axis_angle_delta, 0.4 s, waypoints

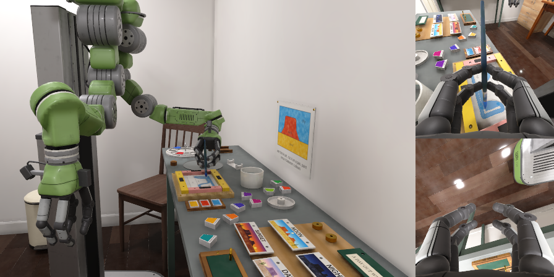R 115 -596 96, 0 0 -100, 18 98 0, 30, tips 18 -23 147, 18 22 146, -18 23 147, -18 -23 147. L 396 -58 95, -15 -85 -50, -99 17 0, 3, tips 19 8 146, 18 -11 145, -18 -10 145, -18 10 146. Base. Camera 381 -1184 413, 2 98 -20, 100 -2 1

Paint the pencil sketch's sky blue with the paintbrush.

right gripper: 2.9; index: 0.0 0.0 0.0; middle: 0.0 0.0 -0.1; ring: 0.0 0.0 -0.1
left position: -0.6 0.6 -0.1; rotation: -0.25 -0.97 0.06 0.3; gripper: 0.0; thumb: -0.1 -2.5 -1.5; index: 0.0 3.8 -2.6; middle: 0.0 3.4 -2.2; ring: 0.0 -3.6 -2.4
base: 0.0 0.0 0.0
